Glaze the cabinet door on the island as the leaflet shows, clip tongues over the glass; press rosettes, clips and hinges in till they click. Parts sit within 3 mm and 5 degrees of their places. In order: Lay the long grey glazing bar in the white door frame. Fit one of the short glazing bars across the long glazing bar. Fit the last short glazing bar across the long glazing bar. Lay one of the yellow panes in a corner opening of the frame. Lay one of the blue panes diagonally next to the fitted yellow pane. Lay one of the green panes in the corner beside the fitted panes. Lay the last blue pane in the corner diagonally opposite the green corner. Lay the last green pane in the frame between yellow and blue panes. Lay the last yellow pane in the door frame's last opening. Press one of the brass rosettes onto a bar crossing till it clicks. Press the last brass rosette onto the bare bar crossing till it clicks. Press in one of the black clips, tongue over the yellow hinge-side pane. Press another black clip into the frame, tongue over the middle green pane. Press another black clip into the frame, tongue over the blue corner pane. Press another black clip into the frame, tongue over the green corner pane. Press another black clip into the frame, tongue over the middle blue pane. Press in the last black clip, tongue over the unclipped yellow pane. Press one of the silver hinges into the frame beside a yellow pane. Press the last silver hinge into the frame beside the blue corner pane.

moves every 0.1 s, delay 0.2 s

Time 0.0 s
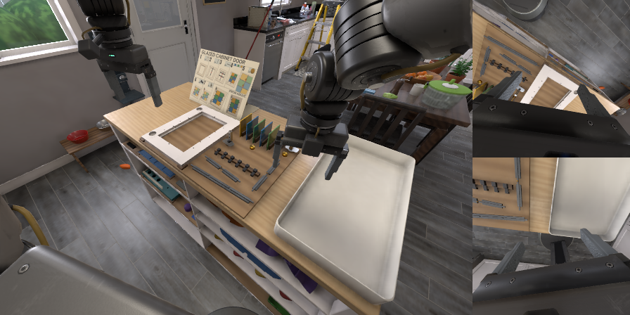C544 R537582323500600500595500468110e568480272 L434558363500600500405500532110e401486310 E519544

hold
R500498500 L500498500
R500494500e500494500 L500494500e500494500
R500488500e500488500 L500488500e500488500
R500483500e500482500 L500482499e500482500
R500478499e500479499 L500478499e501479499
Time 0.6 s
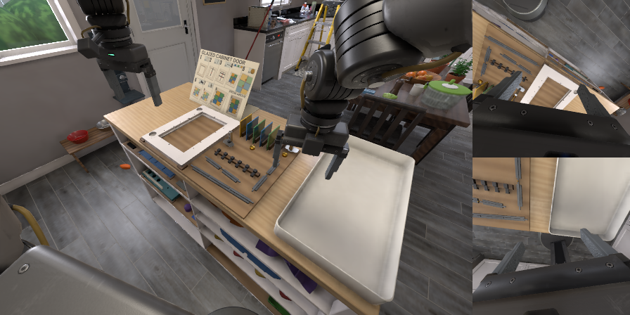C544 R537582323500600500595500468110e568480272 L434558364500600500405500532110e401486309 E519544

R500473499e500476497 L500473499e502476499
R500474500e500477498 L500474500e502477499
R500477500e500479499 L501477500e501478500
R500481500e500480501 L500481500e500480501
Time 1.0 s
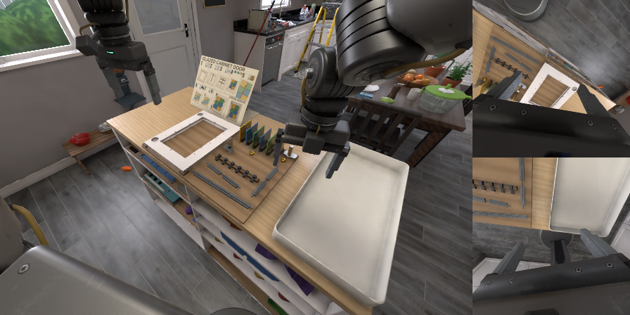C544 R537580323500600500595500468110e568479272 L434556364500600500405500532110e402485309 E519544

R500481500e500480501 L500481500e499480500
R500479500e500479500 L500479500e500479500
R500477500e500478499 L500478500e500478500
R501478499e500478500 L500478499e500479500
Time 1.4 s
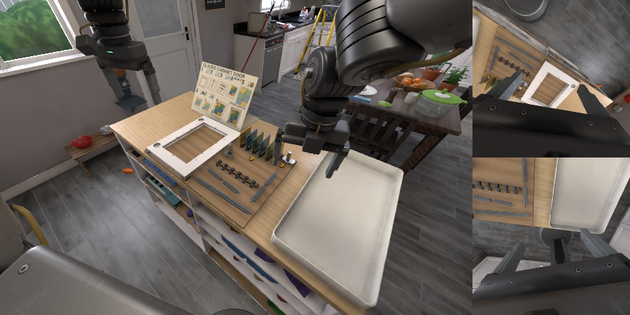C544 R536580323500600500595500468110e568479271 L434556363500600500405500532110e402485309 E519544

R501480499e500479501 L500480499e499479500
R500479500e500479500 L500479500e500479500
R500480500e500480501 L500480500e500480501
R500480500e500480500 L501479500e500480500
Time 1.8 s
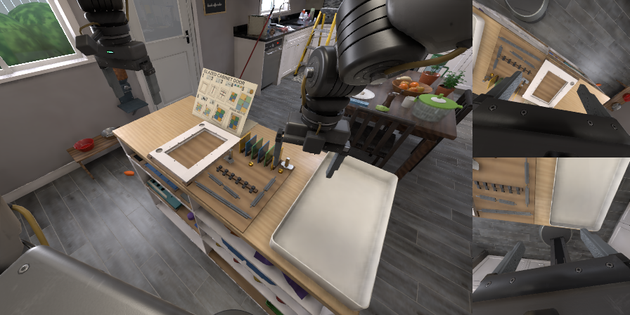C544 R537580323500600500595500468110e568479272 L434556364500600500405500532110e402485309 E519544

R500481500e500480501 L500480500e500480500
R500479500e500479500 L500479500e500479500
R500479499e500479500 L500479499e500479500
R500480499e500480500 L500480499e499480500
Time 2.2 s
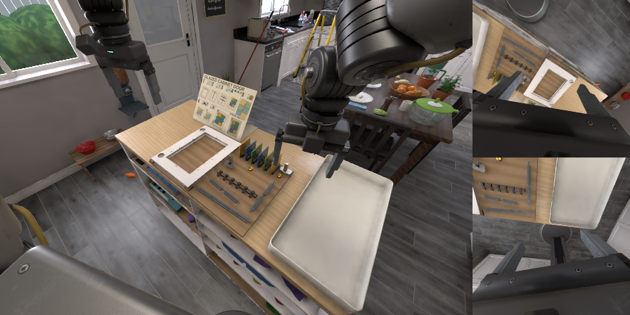C544 R537580323500600500595500468110e568479272 L434556364500600500405500532110e402485309 E519544

R500483500e500481502 L500483500e498481501
R500489500e500486503 L500489500e497486502
Re500493502
hold
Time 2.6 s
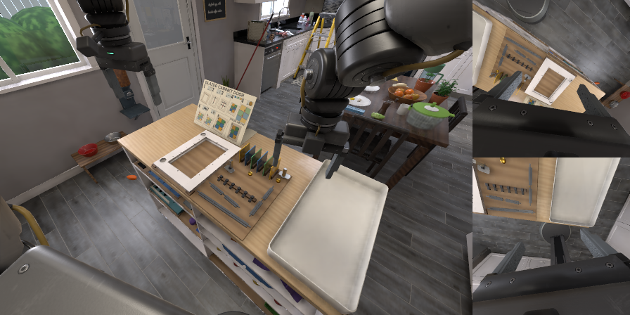C544 R536582323500600500595500468110e568480273 L434558364500600500405500532110e401486310 E519544

hold
hold
hold
hold
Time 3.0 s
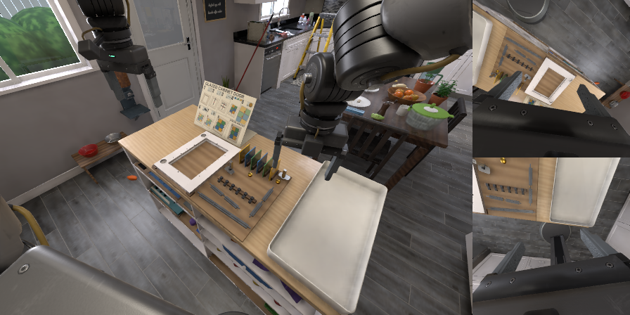C544 R536582323500600500595500468110e568480272 L434558363500600500405500532110e401486309 E519544

R500499500 B500500504
B500500511
B500500519
B500500527
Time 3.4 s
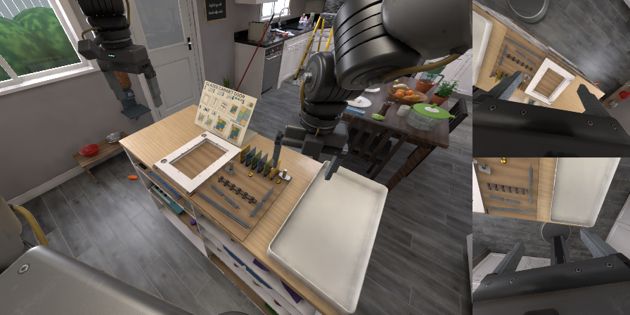C544 R536582323500600500595500468110e568480273 L434558363500600500405500532110e400486310 E519544

B500500535
L498500499 B500500543
B500500550
R499499500 B500500556
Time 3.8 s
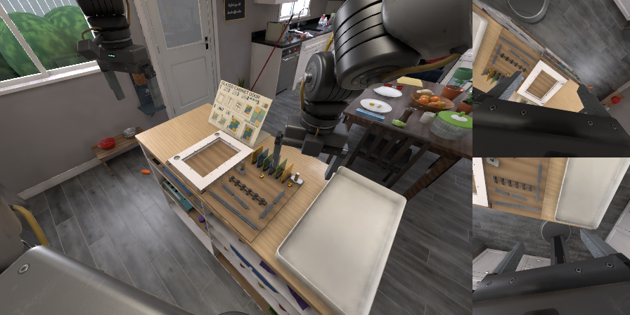C544 R536582323500600500595500468110e568480272 L434558363500600500405500532110e400486309 E519544

L499499499 B500500562
B500500567
R499500499 B500500571
R499500499 B500500576
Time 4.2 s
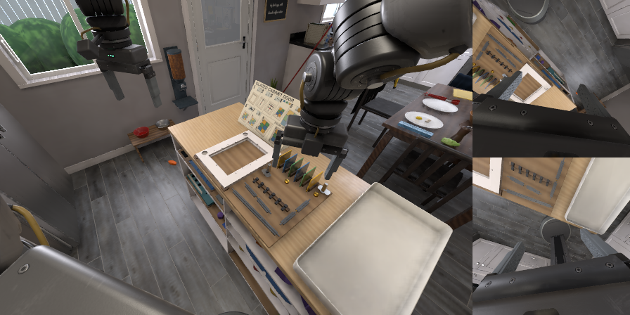C544 R536582323500600500595500468110e568480272 L434558363500600500405500532110e400486309 E519544

B500500579
L499499499 B500500582
B500500583
B500500582
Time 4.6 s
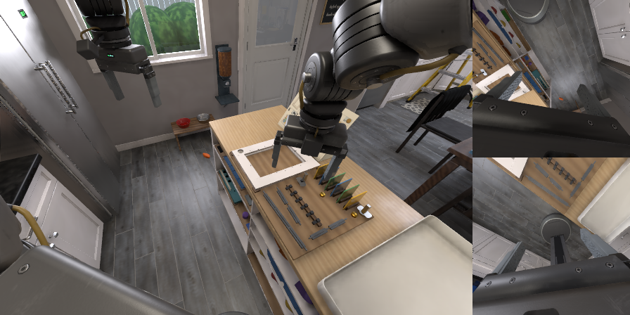C544 R536582323500600500595500468110e568480272 L433558363500600500405500532110e400486309 E519544

B500500583
B500500581
B500500581
B500500577
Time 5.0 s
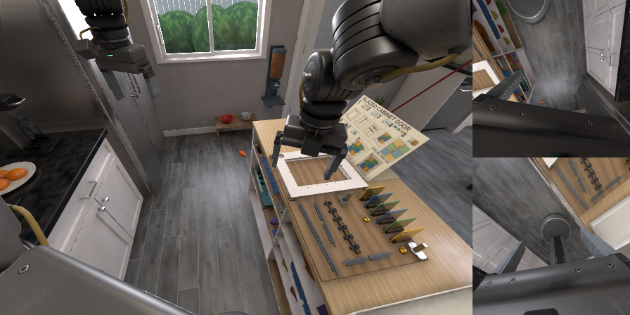C544 R536582323500600500595500468110e568480272 L433558363500600500405500532110e400486309 E519544

B500500574
B500500569
L501500500 B500500564
B500500559
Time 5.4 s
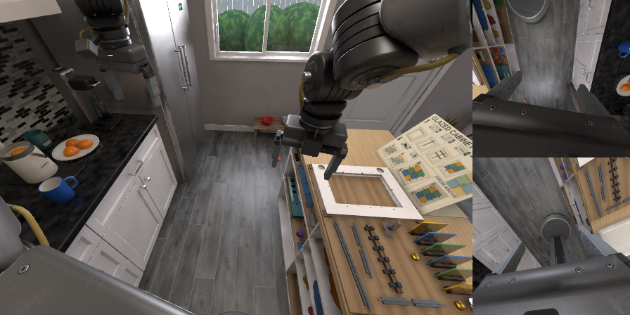C544 R536582323500600500595500468110e568480272 L433558363500600500405500532110e401486309 E519544

B500500553
B500500545
L502499499 B500500537
B500500530
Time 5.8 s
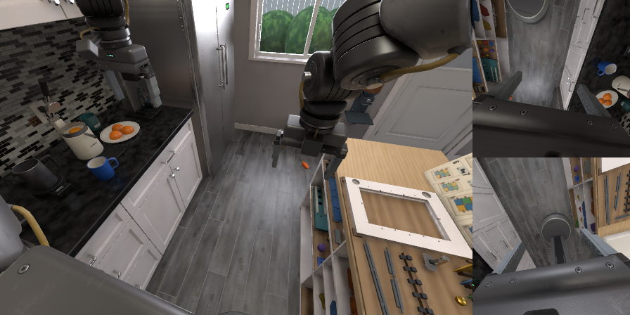C544 R536582323500600500595500468110e568480273 L433558363500600500405500532110e401486309 E519544

L502499500 B500500522
R502500500 B500500515
R503500499 L502500500
L502500500 B505500501
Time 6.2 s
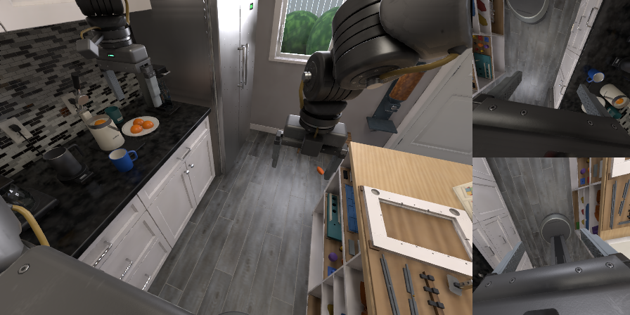C544 R536582323500600500595500468110e568480273 L434558363500600500405500532110e401486309 E519544

B515500499
R501500502 B527500500
B538500500
B548500500
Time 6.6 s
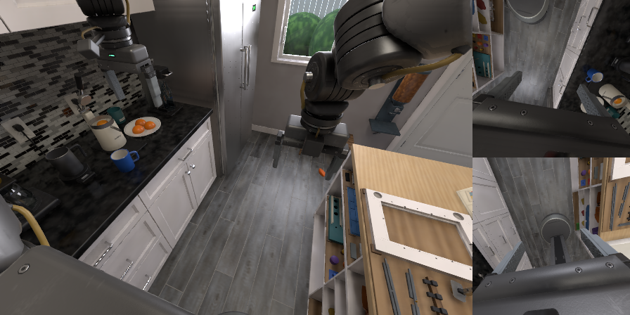C544 R537581323500600501595500468110e569480275 L434557364500600501405500532110e401486312 E519544

B555500500
B560500500
B563500500
B565500500
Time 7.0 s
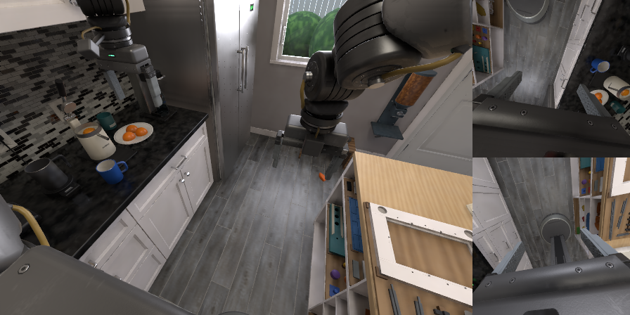C544 R537582323500600500595500468110e568480272 L434558363500600500405500532110e401486309 E519544

B563500500
B559500500
B554500500
B546500500
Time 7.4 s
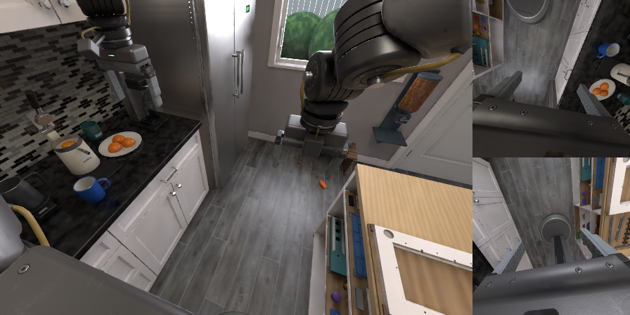C544 R536582323500600500595500468110e568480272 L434558363500600500405500532110e401486309 E519544

B536500500
L499498495 B525500500
B513500500
B504500499
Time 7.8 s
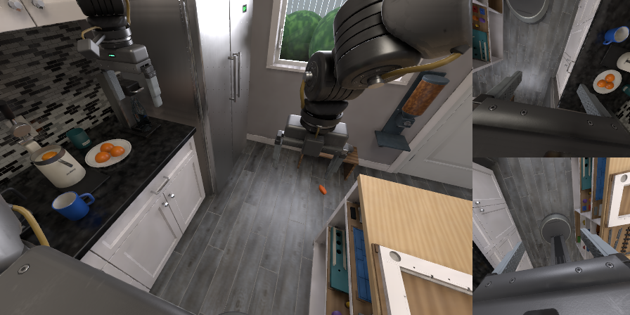C544 R536582323500600499595500468110e567480270 L434558363500600499405500532110e400486307 E519544

B500500495
B499500490
B499500484
B500500479
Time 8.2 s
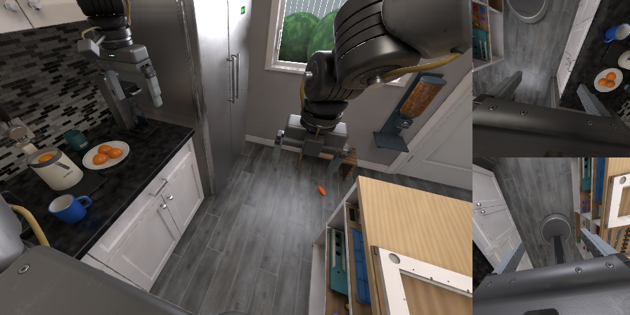C544 R537582323500600500595500468110e569480273 L434558364500600500405500532110e401486310 E519544

R503501502 B500500474
L502500501 B500500468
B500500463
L501499498 B500500459
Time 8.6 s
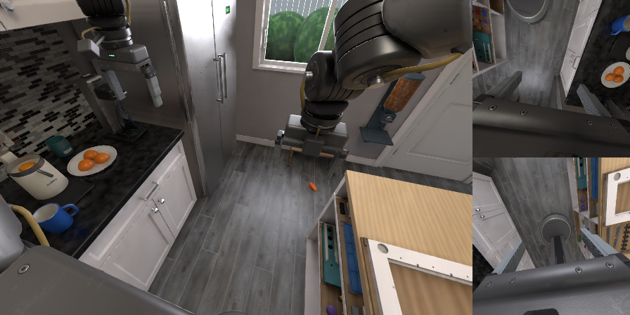C544 R537582323500600500595500468110e568480272 L434558363500600500405500532110e401486309 E519544

L501499499 B500500454
B500500450
B500500446
B500500441
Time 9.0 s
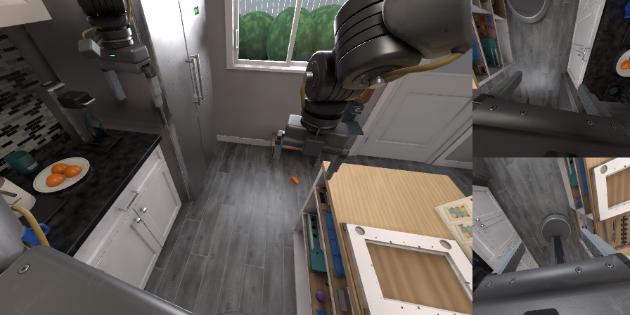C544 R537582323500600500595500468110e568480272 L434558364500600500405500532110e401486310 E519544

R501500499 B500500437
L502499499 B500500433
B500500430
R501500499 B500500427
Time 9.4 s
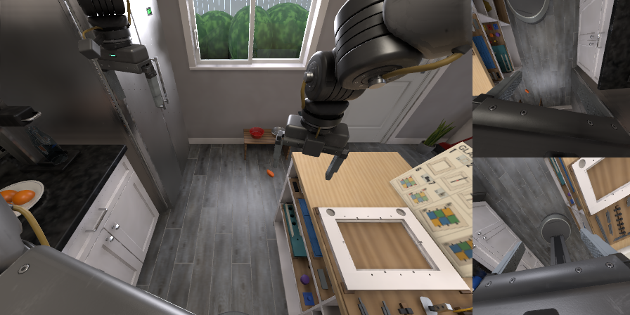C544 R537582323500600500595500468110e569480272 L434558364500600500405500532110e402486310 E519544

B500500425
B500500422
B500500420
B500500419
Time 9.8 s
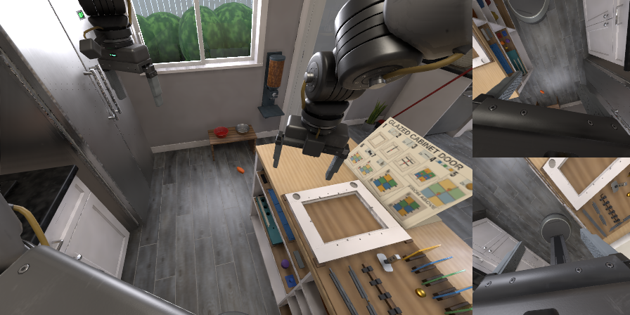C544 R537582323500600500595500468110e568480272 L435558364500600500405500532110e402486310 E519544

B500500417
B500500415
B500500414
B500500414
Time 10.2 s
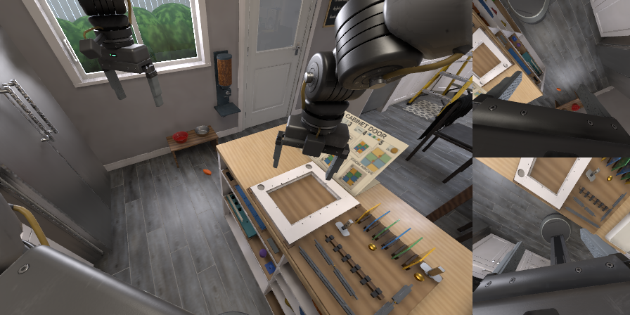C544 R537582323500600500595500468110e568480272 L435558364500600500405500532110e402486310 E519544

B500500414
B500500414
B500500414
B500500415
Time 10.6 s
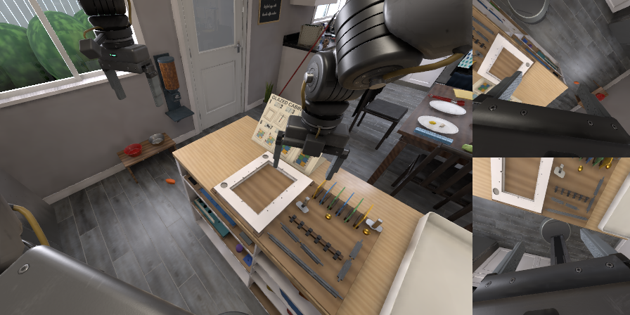C544 R537582323500600500595500468110e568480272 L435558364500600500405500532110e401486310 E519544

B500500417
B500500417
B500500419
B500500421
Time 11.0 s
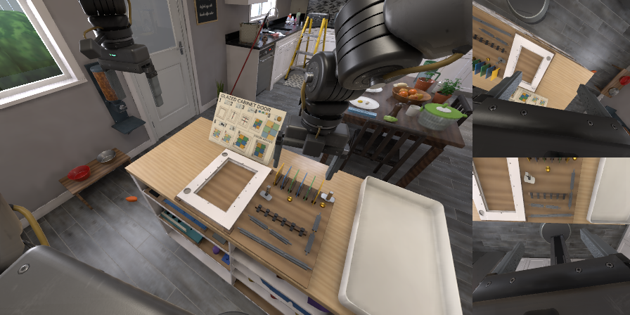C544 R537582323500600500595500468110e567480274 L435558364500600500405500532110e399486307 E519544

B500500424
B500500427
B500500429
B500500433
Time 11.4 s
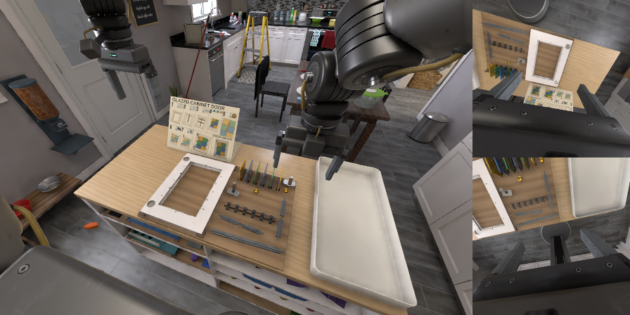C544 R537582323500600500595500468110e568480272 L435558364500600500405500532110e401486310 E519544

B500500437
L499500499 B500500440
B500500444
B500500449
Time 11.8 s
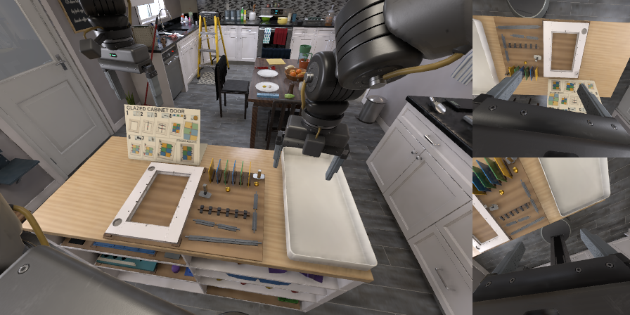C544 R537582323500600500595500468110e568480272 L435558364500600500405500532110e401486310 E519544

B500500454
B500500459
B500500463
R499500500 L499500499 B500500468
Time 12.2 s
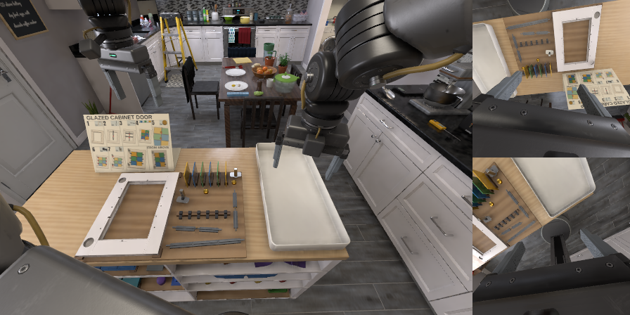C544 R537582323500600500595500468110e567480273 L434558364500600500405500532110e400486308 E519544

B500500473
B500500477
L499500500 B500500483
R499499500 L498500500 B500500489
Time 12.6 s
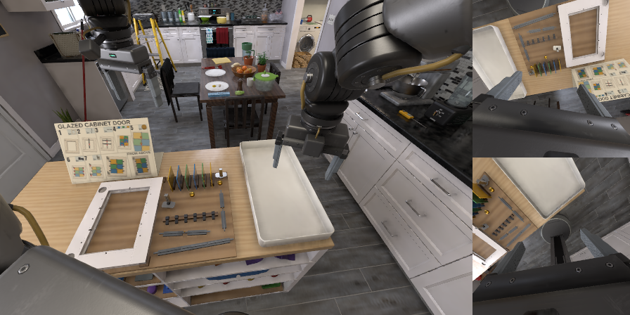C544 R537582323500600500595500468110e568480272 L434558364500600500405500532110e401486310 E519544

B500500494
hold
R499500500
L500499499
